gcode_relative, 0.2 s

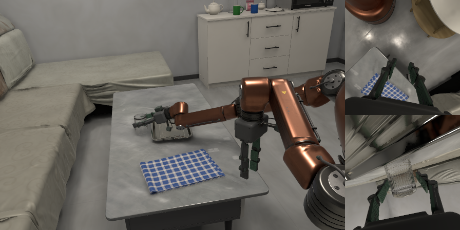R 939 -826 64, 82 -45 -34, 49 87 1, 88. L 612 -77 215, 0 0 -100, 82 57 0, 42. Camera 939 637 786, -12 -89 -43, -98 16 -7

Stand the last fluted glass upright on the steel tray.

T1 G91 G1 X0.1 Y0.1 Z0.0
T2 G91 G1 X0.0 Y0.1 Z0.0
